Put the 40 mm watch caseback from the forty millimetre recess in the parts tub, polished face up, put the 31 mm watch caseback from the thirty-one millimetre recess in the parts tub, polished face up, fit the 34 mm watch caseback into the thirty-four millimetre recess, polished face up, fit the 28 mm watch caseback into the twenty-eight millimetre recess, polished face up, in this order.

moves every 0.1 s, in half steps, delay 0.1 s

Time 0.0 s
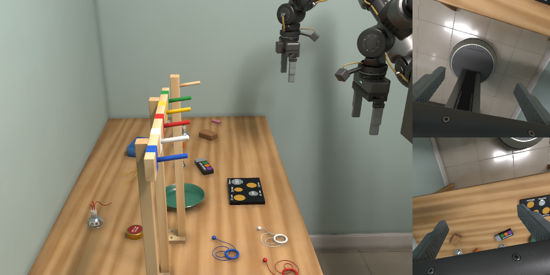C524 R566609623500600500506500400110e626528640 L597608511500600500494500600110e606512451

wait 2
R502500503
R506502510498500501500
R511504519497498502500
R516506528495498503500
R520508532496496505500e534516524
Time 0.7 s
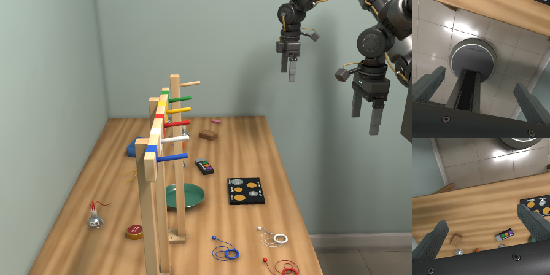C524 R568609625499600498506499400110e629530644 L597608511500600500494500600110e606512451

R523514537494496506500e541520527
R527520540492494507500e546526533
R532526540491492505500
R532534537490490506500
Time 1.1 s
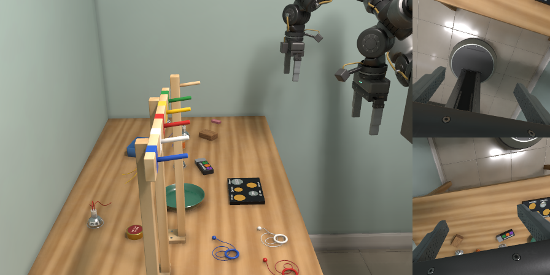C524 R572612633495600493510494401110e638535650 L597608511500600500494500600110e606512451

R535544533487486505500e547556542
R534552527486484508500e547564542
R532560516484480509500e544572542
R526568501483476510500e537584541
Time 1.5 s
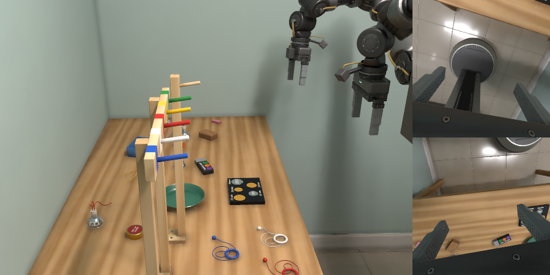C524 R579621639492598484520485403110e647548659 L597608511500600500494500600110e606512451

R519576489480470509500e526592538
R513582474481466511500e514602533
R504584459482462513500e501602527
R496582440481456515500e486606520
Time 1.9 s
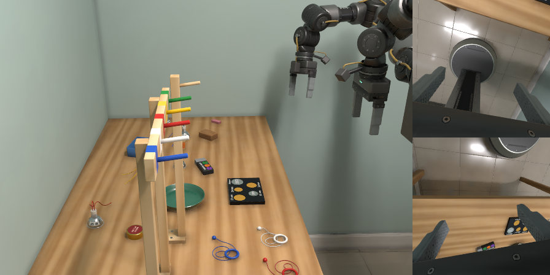C524 R583637636490594468542475412110e651568666 L597608511500600500494500600110e606512451

R489576424481450515500e472602516
R480572408483444519500e451602507
R475566399486440520500e440596499
R470554390487438521500e430580489
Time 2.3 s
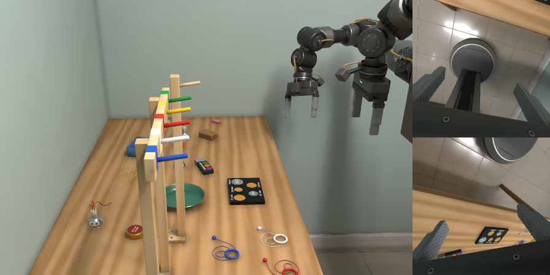C524 R580652621493588454572472437110e642588667 L598608511500600500494500600110e606512451

R471544383489434525500e414568482
R470530382492432527500e405554473
R474524384495428528500e398540466
R472514389498428529500e397524460
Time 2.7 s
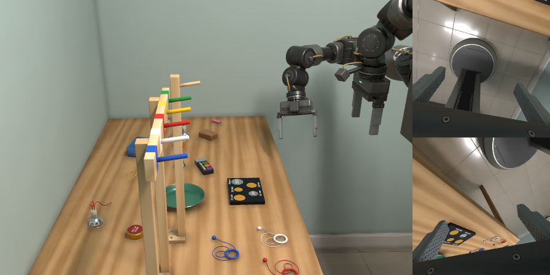C524 R574660598502584447596483478110e624599662 L597608511500600500494500600110e606512451

R475508399501428530500e397504455
R478502409505428529500e398488450
R483496420510430529500e400476444
R485492433512432530500e409466444
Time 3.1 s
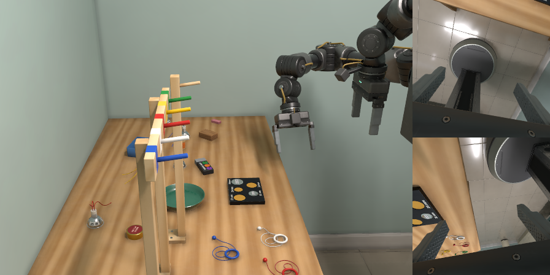C524 R569662578512587451596503528110e604598652 L597608511500600500494500600110e606512451

R484490447514434529500e416452444
R483490461516438525500e426446443
R483488470518440524500e434440443
R482486480520446523500e445436444
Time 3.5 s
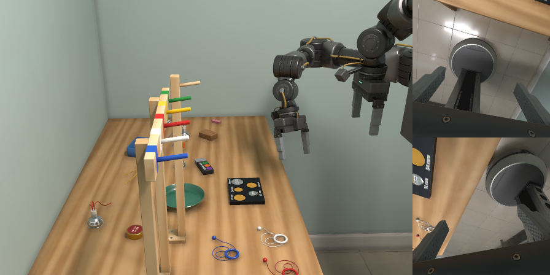C524 R566660568513593467572514568110e589588641 L597608511500600500494500600110e607512451

R482484489521450520500e453434446
R483482498521454518500e463436450
R483482503521460516500e472440458
R481482506518466515500e479446459
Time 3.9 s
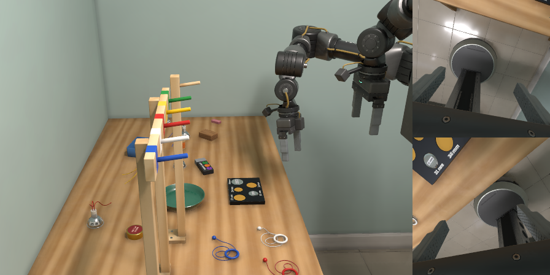C524 R563657566509598484542511590110e581575630 L597608511500600500494500600110e606512451

R484484509516472512500e485452465
R487486510515476510500e489462472
R489488509513482507500e491468475
R492490507509486504500e494476481
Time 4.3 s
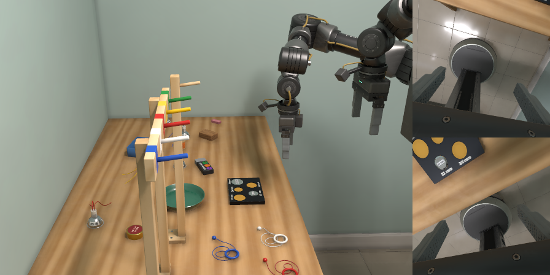C524 R560654568502600496523504597110e578567625 L597608511500600500494500600110e606512451

R493492504506492503500e497480486
hold
hold
hold
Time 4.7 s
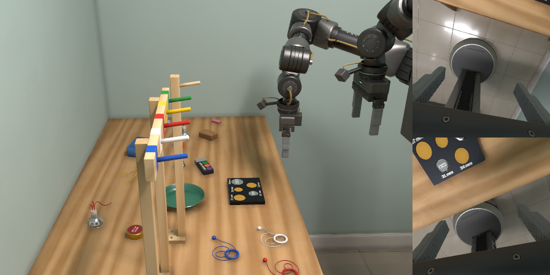C524 R559653569501600500518500598110e578565623 L597609511500600500494500600110e607512451

hold
R500498500 L500498500
R500488500e501488502 L502486499e500486500
R500470500e501470502 L502470499e500468500
R500452500e501456502 L502454499e502454499
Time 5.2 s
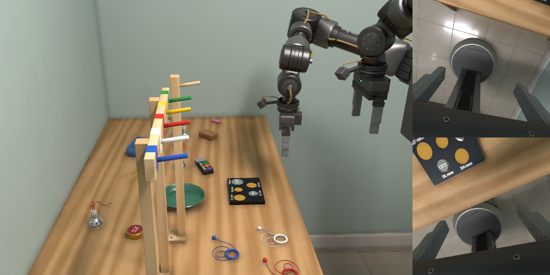C524 R558650569501600500519500598110e578562623 L597606511500600500494500600110e607509451

R502444499e503450501 L502446499e503452498
R502448499e503452501 L500446500e503454498
R500454500e501454502 L500452500e502456499
R500468500e498464501 L500468500e495460503
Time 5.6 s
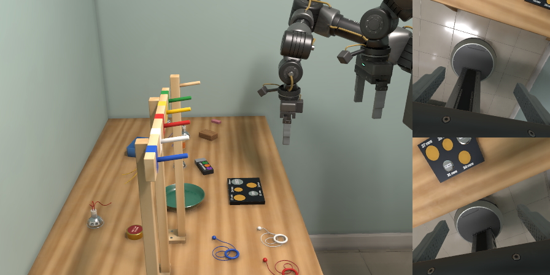C524 R559640569501600500519500598110e578552623 L598595511500600500494500600110e607500450

Re497480499 L500486500e493476504
hold
hold
hold
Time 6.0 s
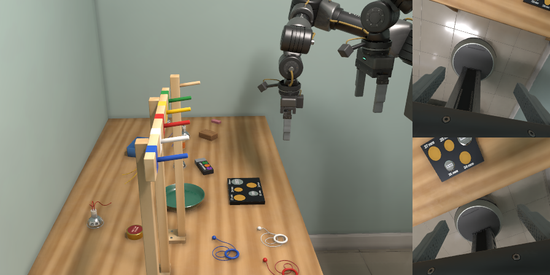C524 R559638569501600500519500598110e578550623 L598594511500600500494500600110e606497451

hold
hold
B501500497
B503500489
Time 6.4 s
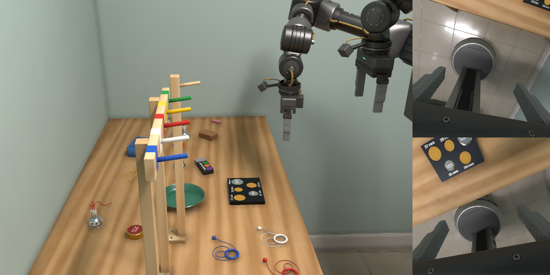C524 R559638569501600500519500598110e578550623 L598593511500600500494500600110e606497451

B506500477
R499500503 B510500464
R500500504 L498500504 B513499453
B515499444
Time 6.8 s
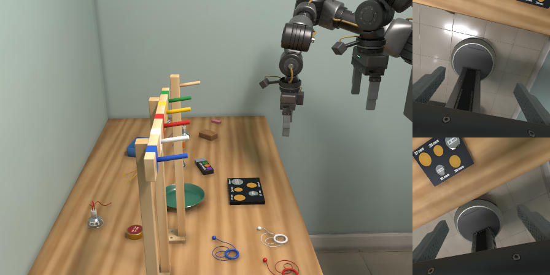C524 R561638580501600500528500596110e586550632 L594593518500600500504500600110e597497458

B517499437
R501500502 B519499431
B521499424
R501500501 L501500501 B522498420
